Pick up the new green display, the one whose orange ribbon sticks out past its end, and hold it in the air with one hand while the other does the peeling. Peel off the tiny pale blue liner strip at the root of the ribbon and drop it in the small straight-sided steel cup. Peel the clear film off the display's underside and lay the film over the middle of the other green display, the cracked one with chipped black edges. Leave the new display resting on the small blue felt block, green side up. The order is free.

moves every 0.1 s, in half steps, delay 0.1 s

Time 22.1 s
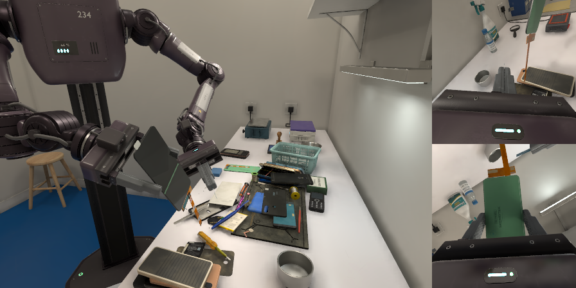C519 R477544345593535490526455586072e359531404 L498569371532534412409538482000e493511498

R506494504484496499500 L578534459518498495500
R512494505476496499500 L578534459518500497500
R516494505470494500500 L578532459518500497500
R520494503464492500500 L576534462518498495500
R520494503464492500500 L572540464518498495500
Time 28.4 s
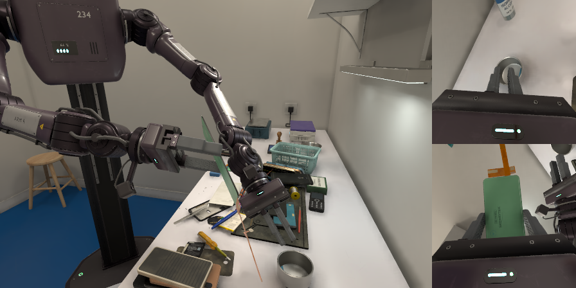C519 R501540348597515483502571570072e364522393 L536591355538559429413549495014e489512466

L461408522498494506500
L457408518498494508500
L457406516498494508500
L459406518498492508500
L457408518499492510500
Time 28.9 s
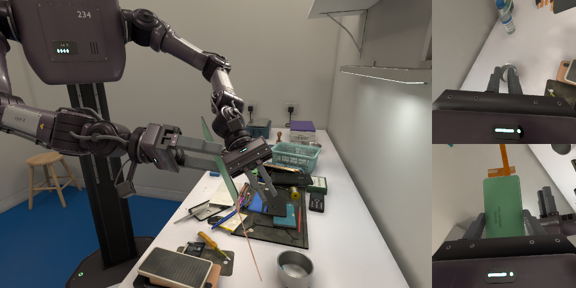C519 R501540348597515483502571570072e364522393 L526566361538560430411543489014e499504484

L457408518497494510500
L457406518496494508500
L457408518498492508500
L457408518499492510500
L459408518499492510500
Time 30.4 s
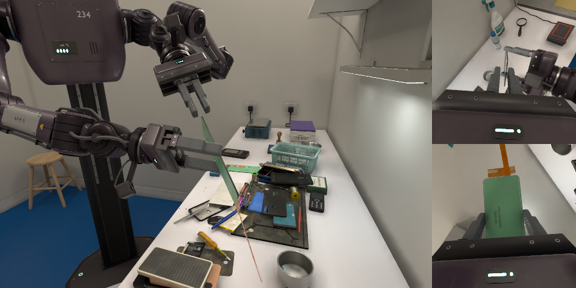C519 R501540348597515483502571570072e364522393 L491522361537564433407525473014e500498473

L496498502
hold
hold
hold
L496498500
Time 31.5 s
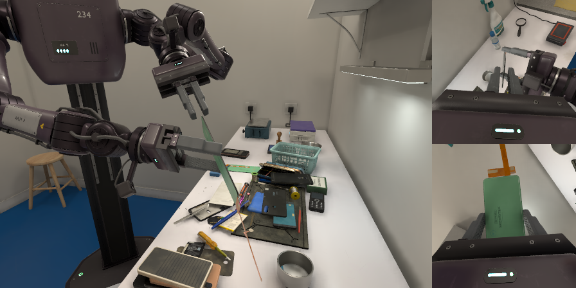C519 R501540348597515483502571570072e364522393 L491522360537564433407525473014e500499472

L502506492
L498500498
hold
R496496502
hold
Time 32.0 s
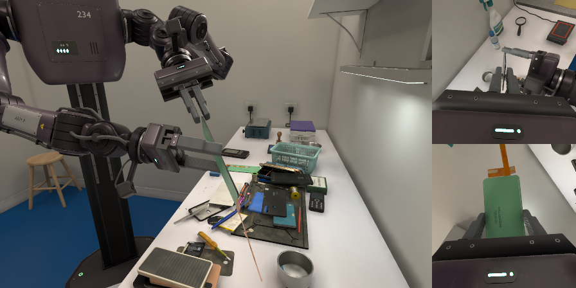C519 R501540348597515483502571570072e364522393 L492524359536565433407525474002e500499472

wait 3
L496498502
hold
hold
L496498502500506506500
L498498502501512510500
L498498504501514512500
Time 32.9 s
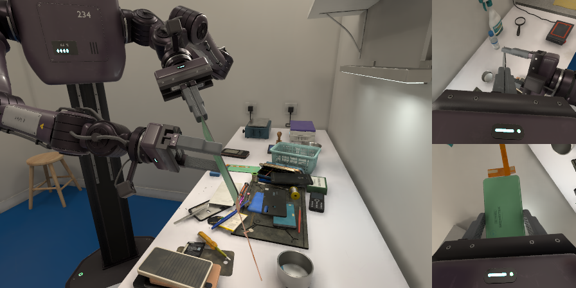C519 R501540348597515483502571570072e364522393 L492524359534566432406524476000e500499473

L498498504499514514500
L498498502499514514500
L498498502501514514500
L500498502501516514500
L500498502501516516500
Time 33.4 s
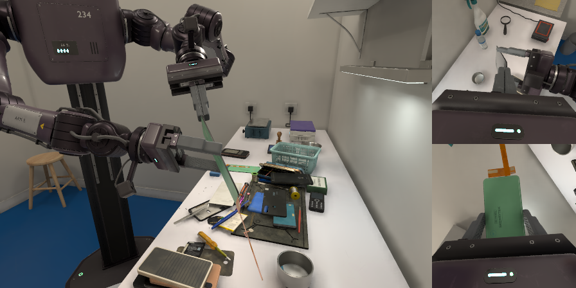C519 R501540348597515483501571570072e364522393 L493524359515569429401511489000e502497478

L502498502501518518500
L504498504501518518500
L508498504501518518500
L508498502501518518500
L510500501501518516500
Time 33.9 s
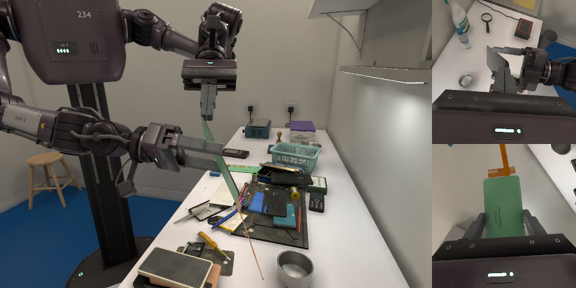C519 R501540348597515483501571570072e364522393 L495523359491569429400494507000e503495480

L514500501501518516500
L516500501501518518500
L518500499501516518500
L522502499501516516500
L526504497501514514500
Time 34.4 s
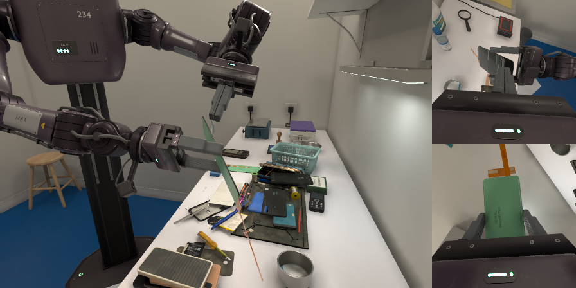C519 R501540348597516483501571570072e364522392 L498524359465565433406476525000e503494476

L530504496501512512500e501466456
L534504498501510510500e503454454
L536502498500508508500e499452448
L536502498500508506500e492448438
L534504498502506506500e484442427
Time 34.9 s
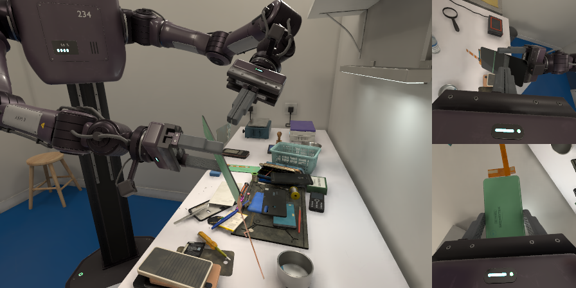C519 R501540348597515483501571570072e364522393 L507525357449560438414465537000e503485465

L534504500502504504500e473438415
L530504500502502502500e461442410
L532496500500498498500e464456428
L534492502500498496500
L530496504
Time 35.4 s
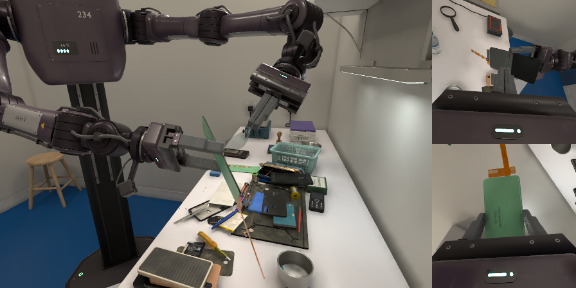C519 R501540348597515483501571570072e364522392 L517527355444557440417461540000e497471446

L530502504
L534502502
L538500502
L534496502
L533492510500500500500
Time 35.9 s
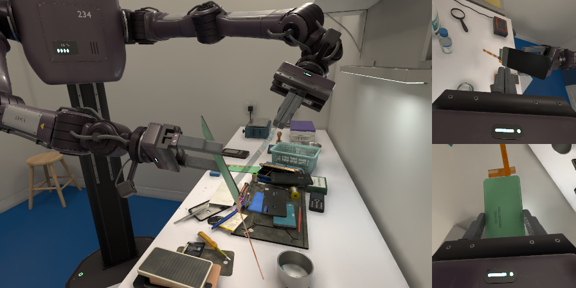C519 R501540348597515483502571570071e364522393 L528527355444558440417461540000e494471441

L525482521500500500500e507516510
L513480525e515498519
L503484520e511494513
Le502502504
hold
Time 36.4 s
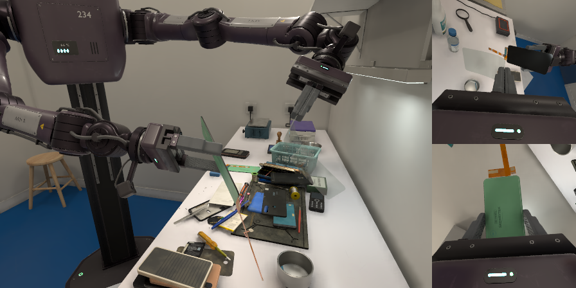C519 R501540348597515483502571570071e364522393 L537524358444558441417461540000e495473444

L490496503
hold
hold
L491500521498490504500
L490504537496482508500e546464573
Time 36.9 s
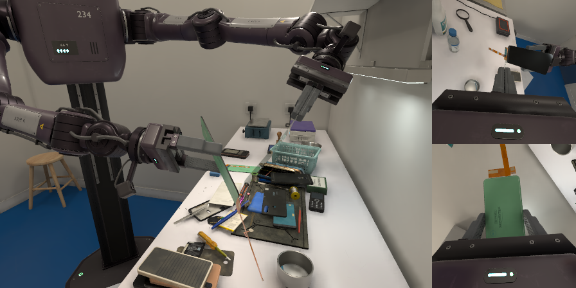C519 R501540348597515483502571570071e364522393 L537524358444558440417461540000e495474443

L487504553495476510500e556484607
L487510561495472514500e547516627
L490510563497470516500e532536632
L491510561495468514500e513544629
L493508558495468514500
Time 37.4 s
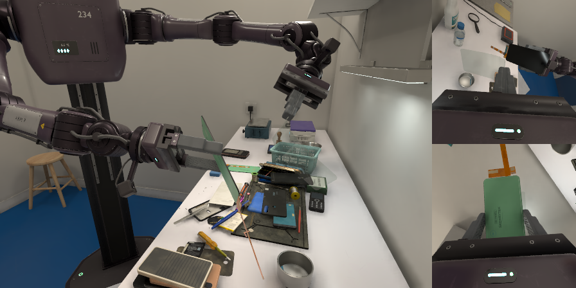C519 R501540348597515483501571570071e364522393 L536527371454549426415453521000e508472476

R494498500 L495506558495466514500
R491502513494494498500 L495506558493466514500
R486506529488488497500 L496508562493468516500
R480510541482480495500 L496510562493468516500
R477512549478476493500 L495510560493468514500
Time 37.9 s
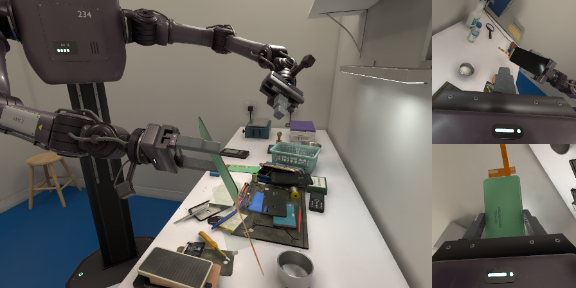C519 R500541351598513486499574567071e362522392 L536530387474540412419442497000e505475508

R475512554476474493500 L497510560493468514500
R475514556476474493500 L497510560493468516500
R475514556476472493500 L498510562493466516500
R475514556476472493500 L500508564493466514500
R475514554476474495500 L500508564493468514500
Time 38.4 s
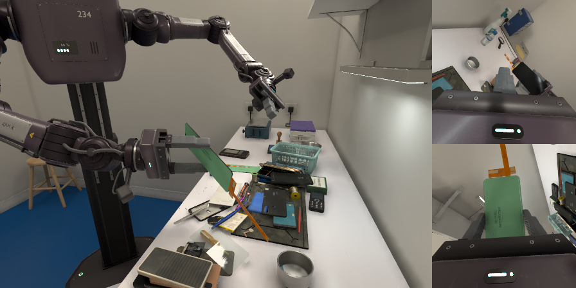C519 R494545365599507509490588547071e355523389 L536533404498533406433430477000e500463522

R473516556478474493500 L500510562493468514500
R473516556478472493500 L500512562495468514500
R473516554476472493500 L498512564495468514500
R473516554476474493500 L498512564493468514500
R473516554476474493500 L498514566493466514500
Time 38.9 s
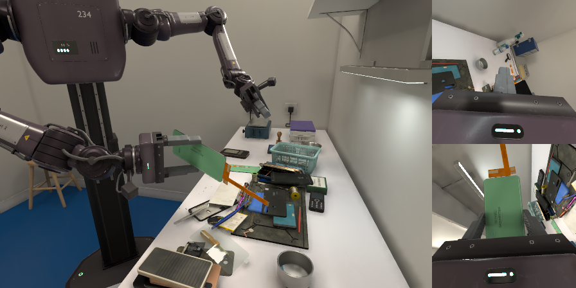C519 R487550380594506532486597522071e353520385 L536536422523529407453420463000e497455526

R473516556476474495500 L498514566495466514500
R471516554476474495500 L500512566495468514500e494494506
R471516554476472493500 L500512564495468514500e493498510
R471518554478472493500 L498512564495468514500e496500504
R473518554478474493500 L498514566493468514500e498498504
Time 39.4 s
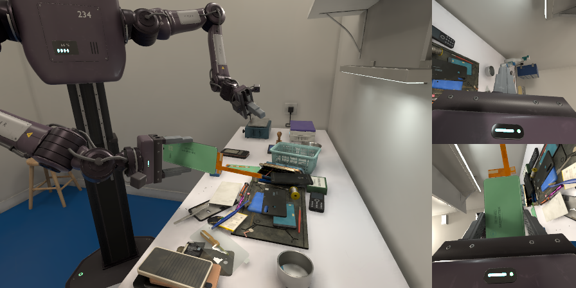C519 R480555395584511553489599496071e352517381 L537540440547530417479413456000e495452528

R473518554476474493500 L498516566495468514500e500502500
R471518554476472493500 L498514562495468514500
R471518552476472493500 L495516560495470514500
R471518552476474495500 L495518560495472512500
R469518552476474495500 L497518560495472512500
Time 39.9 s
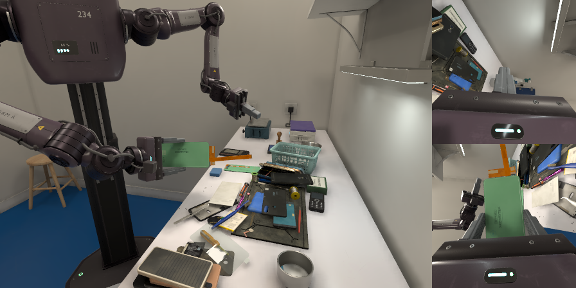C519 R473561409569520569500596472071e355511377 L537545458566534433505409459000e495451528

R471518550476474493500 L497516558495472512500
R471520550476474493500 L495516558497472512500
R469520550476474493500 L493518558497472512500
R469520550478472493500 L495518558495472512500
R471520550478474495500 L495518556495472512500
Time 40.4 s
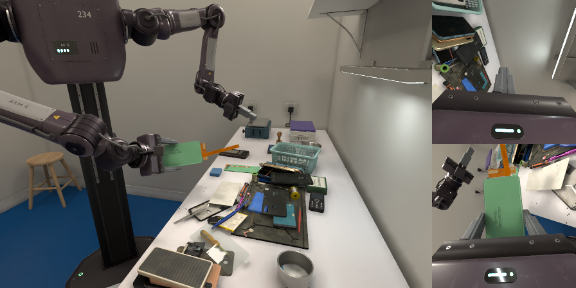C519 R466567423552535578515586452071e359506375 L536550474577540450526409467000e495452528

R471520550476474495500 L495518558497472512500
R471518550476474493500 L493518558495472512500
R471520548476474493500 L493518558495472512500
R471520548476474493500 L493516550497476510500
R471520546476472493500 L494512540498480508500
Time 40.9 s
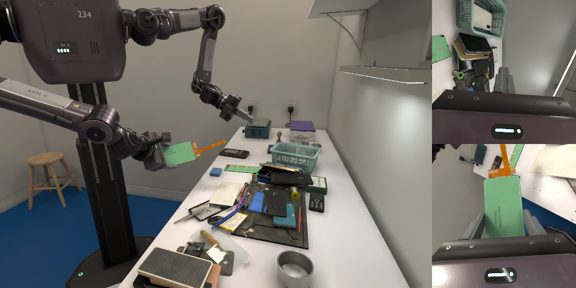C519 R458573437534550579533573440071e366501374 L536556490582548470544412481000e495452528

R471520546476474495500 L495506526498488506500
R472518544478476495500
R476516537482478495500
R482512527484482495500
R487506517
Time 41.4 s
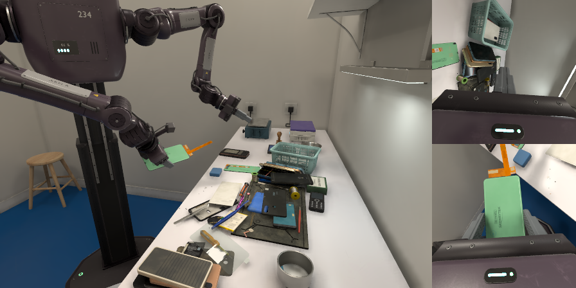C519 R451579449519566573552557436071e374496377 L535558496583551477550414486000e495451528

hold
R496498500500500500500
hold
hold
hold
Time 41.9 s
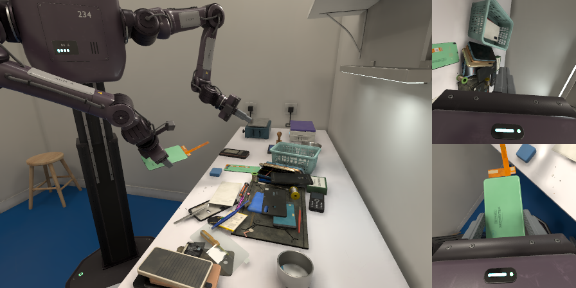C519 R450580451516568571555554436071e376495377 L535558496583551477550414486000e495451528

hold
L498500502
hold
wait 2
R483504511 L495500478508508498510
R467508522 L491504454514514495511
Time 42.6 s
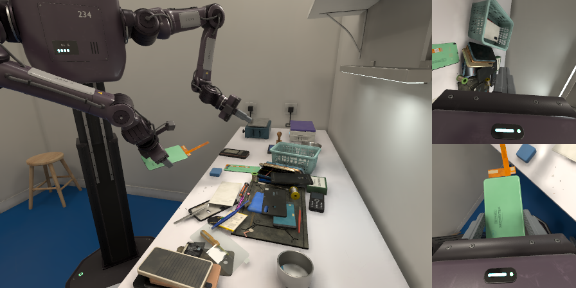C519 R450580451517568571555553436071e376495377 L535558496583551477549414485000e495451528

R461510526 L490506436520520495500
R461510524 L490508424524524495517
R461510524 L487510421524526493500
R467510522 L488510423524526493508
R481504515 L490508422526526493500
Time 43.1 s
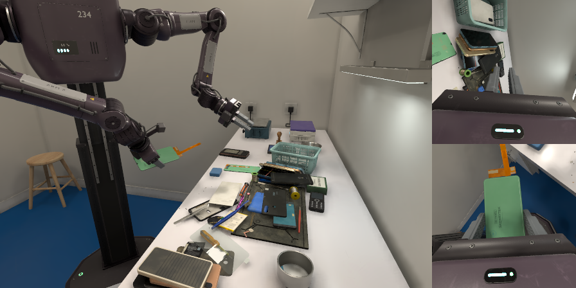C519 R440583458516568571555554436071e371498376 L533561476580552470538418458023e497456527

L490508422526526495507
L488510423524526495500
L488510423524526495507
L488510425524526493500
L488508423524526493506
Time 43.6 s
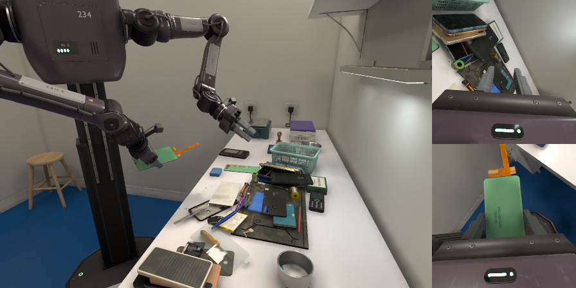C519 R439583459516568571555554436071e370499375 L531564454575556464520429432038e499463524

L488510423526526495500
L488510423524526495505
L486512425524526495500
L484514425526526495506
L482516425524526493500
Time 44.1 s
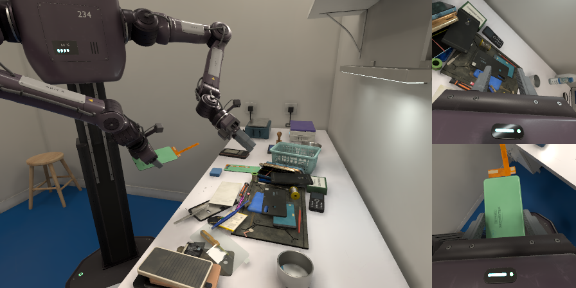C519 R439583459516568571555554436071e370499376 L528568433568561460497447415054e502471519

L478520427524526493505
L476524427526526495500e511538451
L474524427524526495506
L470528428524526495500
L466532430526526495505
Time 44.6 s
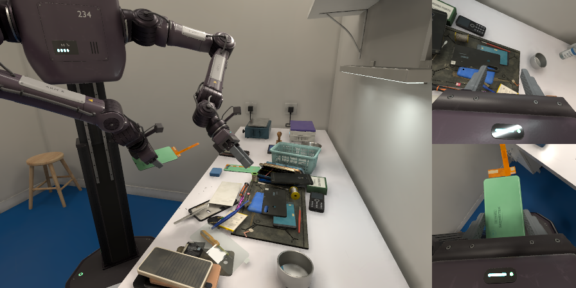C519 R439583459516568571555554436071e370499376 L523575412562566458472469409066e504482507

L464534428526526493500
L462536428524526493505
L460538430524526495500
L458540430524524495504
L456542430524524495500
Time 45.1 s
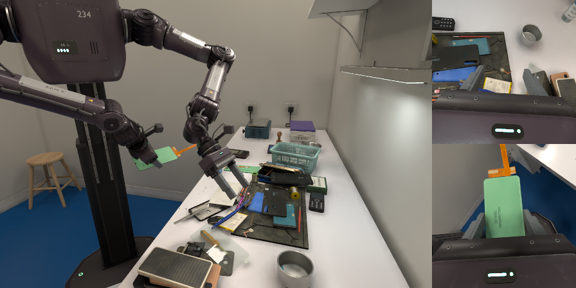C519 R439583459516568571555554436071e370499376 L513585392556573460448493415080e503495489

L458540430524526495504
L458540432524526495500
L460538436524524493500
L467530446520520495500
L474522461514516497500
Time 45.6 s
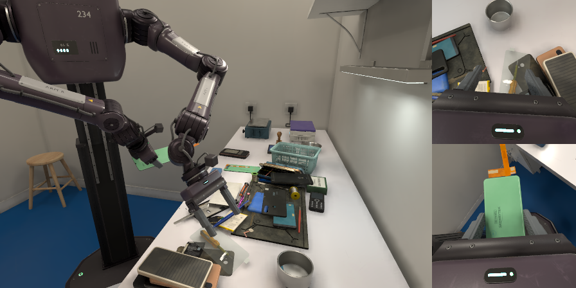C519 R439583459516568571555554436071e370499376 L502597373552578465430515430084e495505466

L485510481508508498500
L494500496502502500503
hold
hold
hold
